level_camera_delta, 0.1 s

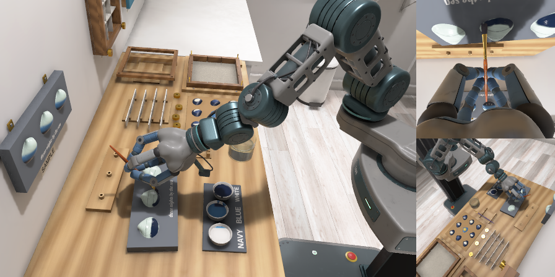R -127 564 551, -83 56 1, -42 -60 -68, 13, tips 0 -15 157, 15 0 157, 0 17 156, -15 0 157. Base. Camera 670, 5 64 76, 100 -8 0

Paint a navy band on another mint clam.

R496499504500500500487t500507496i487497493m502492497r511497494
